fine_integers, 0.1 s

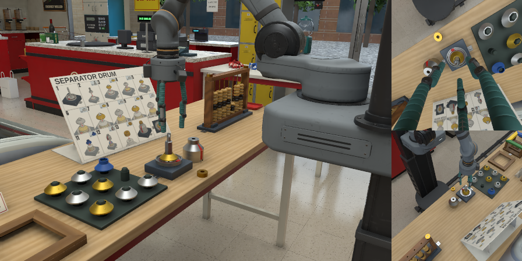R 520 -2 953, -1 0 -100, -26 97 0, 63. Base. Camera -108 802 1263, 52 -79 -31, -83 -56 2
52025,-218,95267,4099,-31066,18,6294,0,0,0

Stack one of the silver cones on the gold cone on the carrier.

52026,-223,95257,4086,-31062,17,6294,0,598,102
